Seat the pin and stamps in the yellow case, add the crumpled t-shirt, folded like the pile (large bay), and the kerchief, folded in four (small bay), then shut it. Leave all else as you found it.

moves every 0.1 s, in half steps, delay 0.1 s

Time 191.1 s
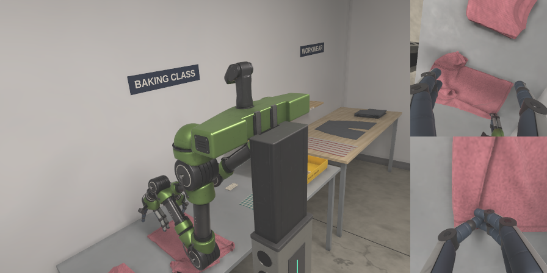C518 R437753623501600500436500423000t500501644i512501646m488502646e498664575 L417699534498600498415499553126t500575646i512426646m488426646e478697474

R529482502500478500500
R536492506501478502500
R532506506500484500500
R518514504
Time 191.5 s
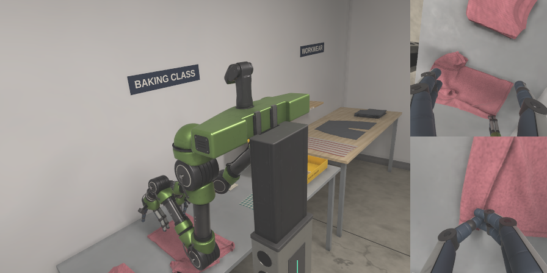C518 R442752624500600500446500416000t500501644i512501646m488502646e507674572 L417699534498600498415499553126t500575646i512426646m488426646e478697474

R507516502500498500500t500496502i500502500m500502501
R502514499t500494502i500503500
R502508499t500521487i500481490m500483491
hold
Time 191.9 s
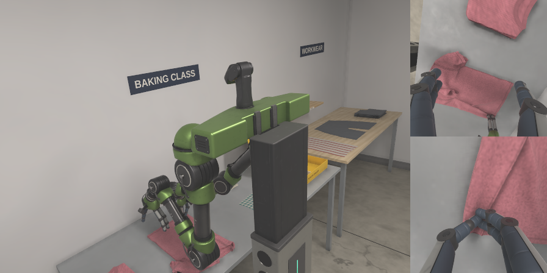C518 R443754624501600500447500415000t500499644i512502646m488503646e507674572 L417699534498600498415499553126t500575646i512426646m488426646e478697475

R499500496
R495498491
R490498491
R490498489
